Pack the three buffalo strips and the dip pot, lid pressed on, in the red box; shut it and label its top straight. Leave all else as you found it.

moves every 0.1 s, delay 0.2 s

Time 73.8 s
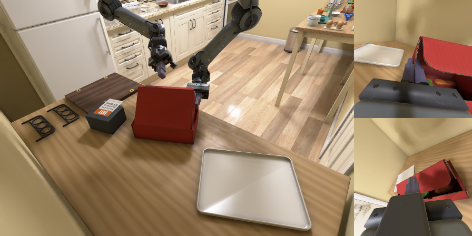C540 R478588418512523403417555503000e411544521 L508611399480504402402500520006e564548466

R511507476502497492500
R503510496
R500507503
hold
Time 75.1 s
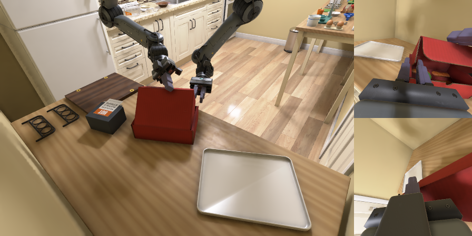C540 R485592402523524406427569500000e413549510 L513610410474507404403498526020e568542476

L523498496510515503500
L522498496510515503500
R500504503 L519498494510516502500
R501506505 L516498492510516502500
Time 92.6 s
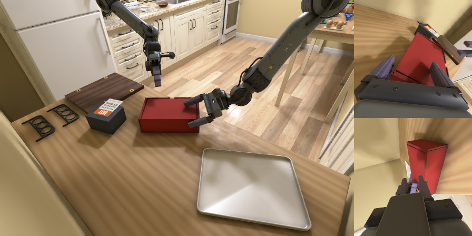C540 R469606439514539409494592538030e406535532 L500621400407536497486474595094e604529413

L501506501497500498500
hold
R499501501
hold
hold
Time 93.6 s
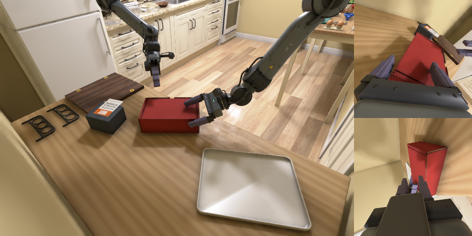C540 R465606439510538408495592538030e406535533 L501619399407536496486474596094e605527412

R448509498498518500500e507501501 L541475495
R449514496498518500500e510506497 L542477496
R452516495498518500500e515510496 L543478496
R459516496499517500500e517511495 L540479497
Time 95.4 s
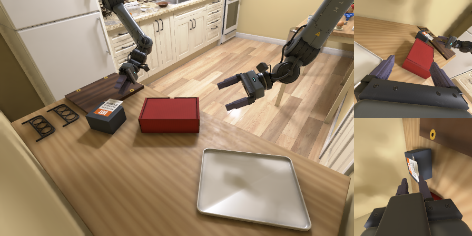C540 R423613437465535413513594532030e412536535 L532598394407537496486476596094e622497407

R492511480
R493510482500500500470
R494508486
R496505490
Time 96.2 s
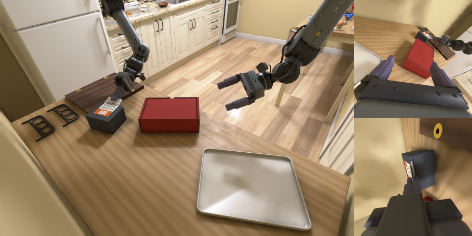C540 R419619427465535413513594532000e413541528 L532598394407537496486476596094e622497407

hold
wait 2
R501488503
R502475506
R503470508500498500500e482485512
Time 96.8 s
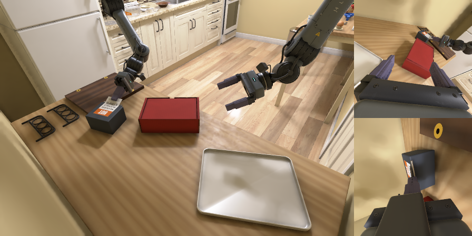C540 R419618427465535413513594532000e413541528 L532598394407537496486476596094e622497407

R504469506500494501500e475483510
R506470505500489501500e467479508
R509474504501484501500e462476505
R513482500501481501500e464478499
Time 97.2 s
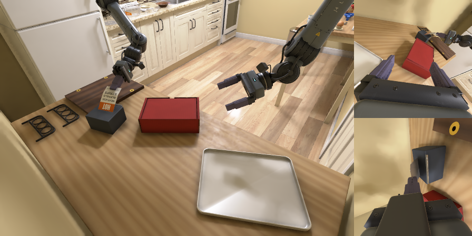C540 R422603430472535410510594534000e401532534 L532598394407537496486476596094e622497407

R517489497501481501500e469483494
R520494494501482501500
R522497492501481501500
R522499491501481501500
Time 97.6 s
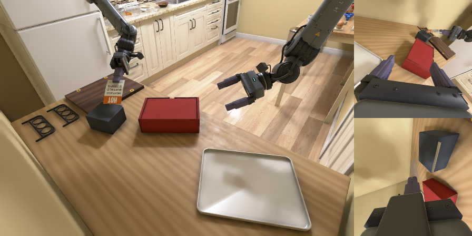C540 R427598430494536407499593537000e390525533 L532598394407537496486476596094e622497407

R522500491501481501500
R523501491501481501500
R523501491501482501500
R523501492501482501500
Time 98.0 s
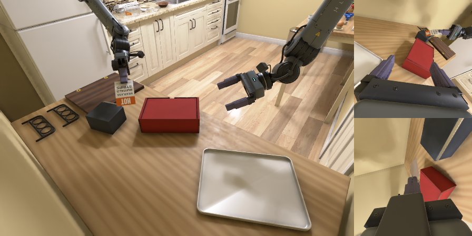C540 R439597425523538411486592536000e380522526 L532598394407537496486476596094e622497407

R523501492501481501500
R522501492501481501500
R522501493502481501500
R523501493502481501500
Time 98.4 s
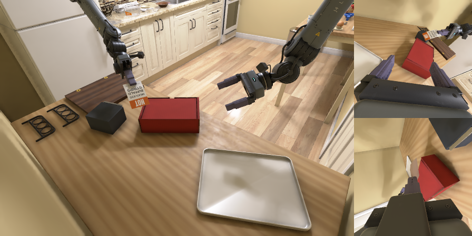C540 R449598421546540421475592531000e375522519 L532598394407537496486476596094e622497407

R522500493501482501500
R522500493501482501500
R522501494502481501500
R521501493502481501500e496508468
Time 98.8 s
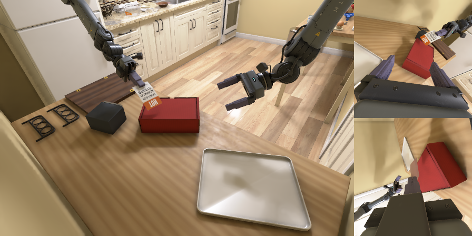C540 R458598419564542435466591526000e373524512 L532598394407537496486476596094e622497407

R521501493501481501500
R521500494501481501500
R521500495502481501500
R520501494502482501500
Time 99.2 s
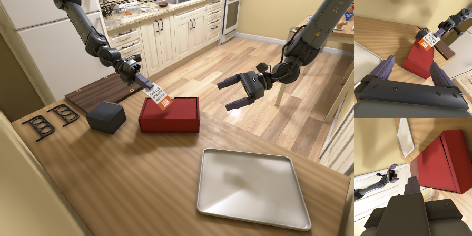C540 R468599416580545460458589515000e372529495 L532598394407537496486476596094e622497407

R520501494501482501500
R519500496501481501500
R516500496502483501500
R510500497501489501500
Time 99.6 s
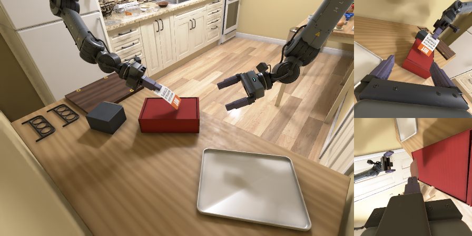C540 R477599413587546484454589504000e376533478 L532598394407537496486476596094e622497407

R506500498
hold
hold
hold
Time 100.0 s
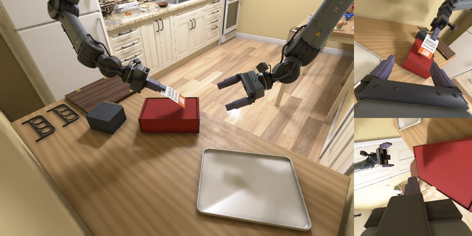C540 R480599412588547493453588500000e378534471 L532598394407537496486476596094e622497407

hold
R500508500499499500500
R500515500497499500500
R499516500
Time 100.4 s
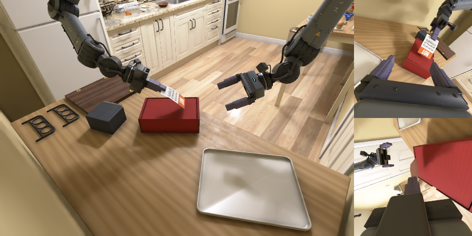C540 R480599412588547493453588500000e378534471 L532598394407537496486476596094e622497407

R497515501
R494515501
R491515501
R490516501
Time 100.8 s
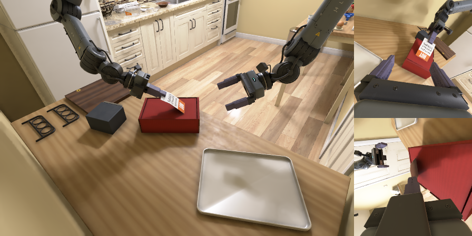C540 R479607412588547493453588498000e380536471 L532598394407537496486476596094e622497407

R492516500
R494515500
R495514500
R497511500
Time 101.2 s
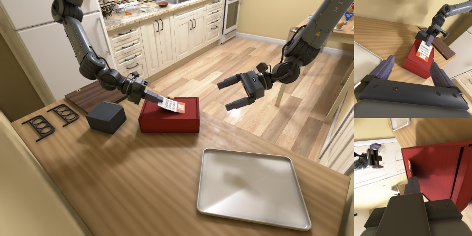C540 R475613413588547493453588498000e381537470 L532598394407537496486476596094e622497407

R499507500500500500512
R499502500
R500498500
hold
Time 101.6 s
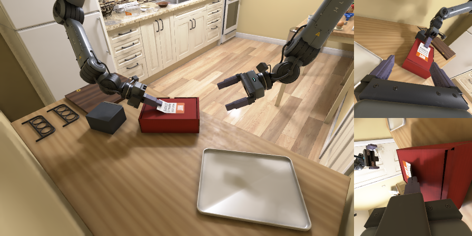C540 R474617413588547493453588498000e383538469 L532598394407537496486476596094e622497407

hold
hold
hold
hold
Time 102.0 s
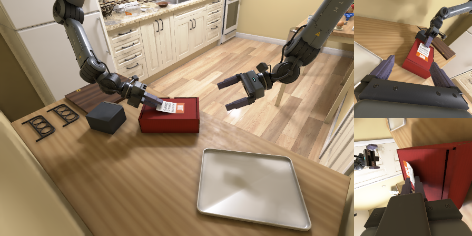C540 R474617413588547493453588498012e383538469 L532598394407537496486476596094e622497407

R491497501e493494499
R483494501500500501500
R479492501500500504500
R483492501500500506500
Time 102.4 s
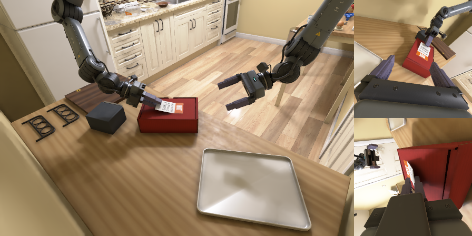C540 R472616413588547493453588498012e381536469 L533598394407537496486476596094e622497407

R500492500501500508500
R517494500501500509500
R522503499500499506500
R518513500
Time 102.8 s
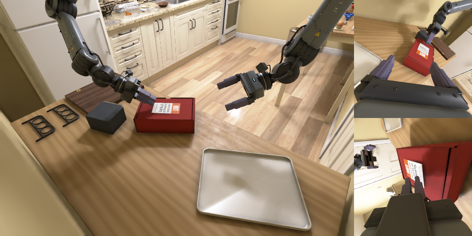C540 R468612413583556493444583498013e376533471 L532598394407537496486476596094e622497407

R510516500
R505513500
hold
hold
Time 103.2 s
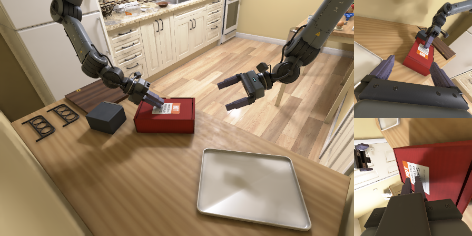C540 R475617413581559494441581498012e381536469 L532598394407537496486476596094e622497407

R502498499
R507494499
R521494498
R531498498
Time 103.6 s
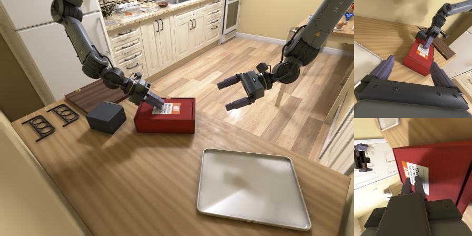C540 R476617413581559494441581498013e382536468 L532598394407537496486476596094e622497407

R524504499
R509509500
hold
R500502500
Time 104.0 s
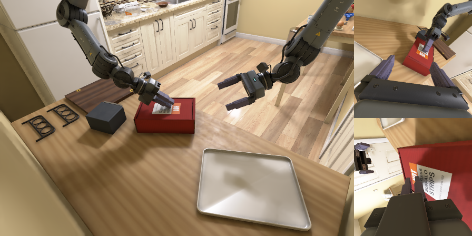C540 R486618412581559494441581498011e387540466 L532598394407537496486476596094e622497407

R502498500
R507494500
R521494499
R531498499e515507491
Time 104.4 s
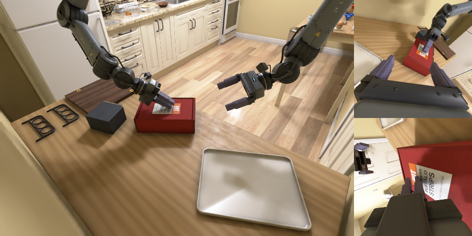C540 R487617412581559494441581498013e388540466 L532598394407537496486476596094e622497407

R524504499
R508508499
R500507500
R500502500
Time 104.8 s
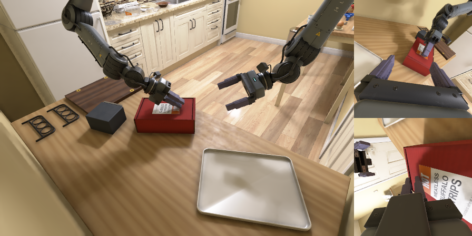C540 R496617411581559494441581498013e392542463 L532598394407537496486476596094e622497407

R500498500
R500494500
R499494500
hold
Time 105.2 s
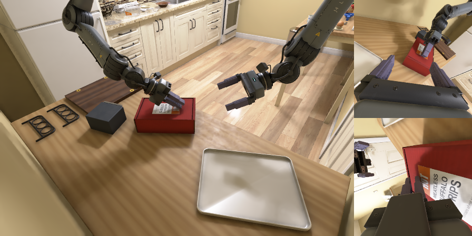C540 R496617411581559494441581498013e393543463 L532598394407537496486476596094e622497407

hold
hold
R490482499500500500538
R479464497
R468463495
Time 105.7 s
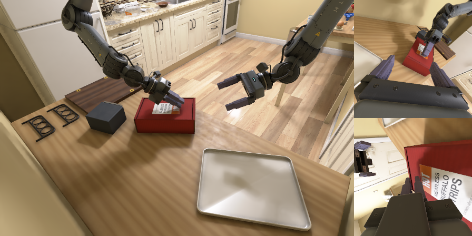C540 R496616411581559494441581498013e392542463 L532598394407537496486476596094e622497407

R465469494
R461475493
R457478492
R456479492e474476505
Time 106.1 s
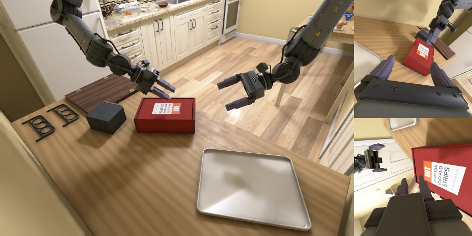C540 R482600409581559494441581498046e378533467 L532598394407537496486476596094e622497407

R460481493
R476489496
R493497499
R501500500
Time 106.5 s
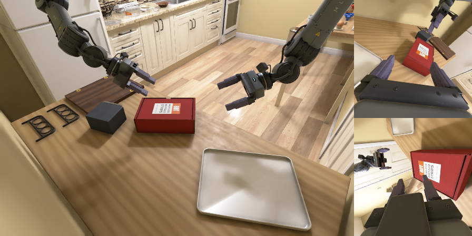C540 R465592406580559494441581498051e370526469 L532598394407537496486476596094e622497407

hold
R502502500
R514513504
R526525507
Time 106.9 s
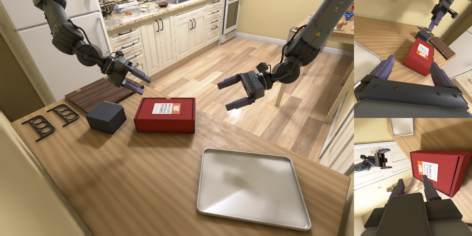C540 R463591406581559494441581498051e369525469 L532598394407537496486476596094e622497407

R532530509
R531530508
R531530508
R529529508
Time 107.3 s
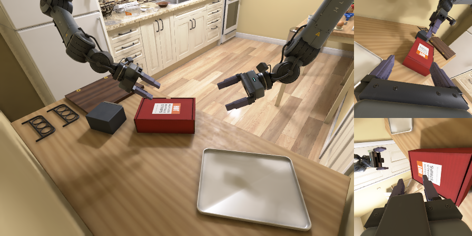C540 R473600408581559494441581498051e375531468 L532598394407537496486476596094e622497407

R519524505
R507518501
R501509500
R501501500
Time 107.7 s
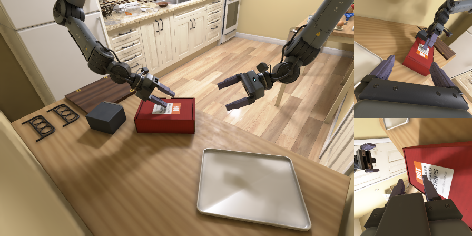C540 R485613411581559494441581498051e385539467 L532598394407537496486476596094e622497407

R504497500
R509493500
R518494499e506503494
R523498498e511505492
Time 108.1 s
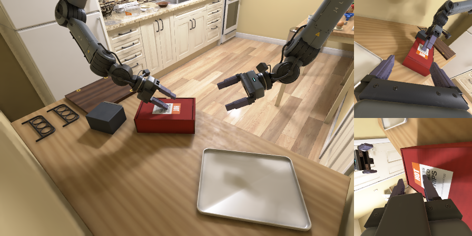C540 R486613411581559494441581498051e386539466 L532598394407537496486476596094e622497407

R517504498
R508509500
R501507500
hold
